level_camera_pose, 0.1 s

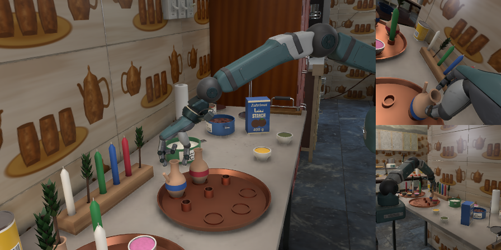R -61 414 890, 0 99 -12, -100 0 0, 27, tips 15 18 124, 15 75 126, 7 44 73. Base. Camera 529, -2 32 95, 100 5 0
R485603473500599488400500500027t500500500i500500500m500500500 B500500500

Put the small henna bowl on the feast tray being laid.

R485598472500599488400500500026
